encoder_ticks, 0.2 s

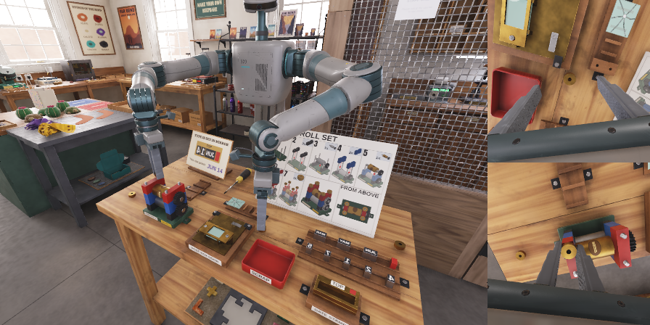R joints 86 12 -94 62 -91 84 -107, 741 -59 142, 0 0 -100, 38 92 0, 26. L joints 87 43 -106 83 -90 71 -26, 678 326 75, 1 0 -100, -91 -40 -1, 104. Torso joints 816. Base. Camera 1173 557 538, -76 -46 -46, -51 86 -1
3028,2183,979,2751,1009,3003,825,26,3037,2533,838,2987,1020,2855,1755,104,816,0,0,2048

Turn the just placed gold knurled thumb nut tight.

3026,2183,983,2751,1007,3005,1263,0,3037,2533,838,2987,1020,2855,1755,104,816,0,0,2048
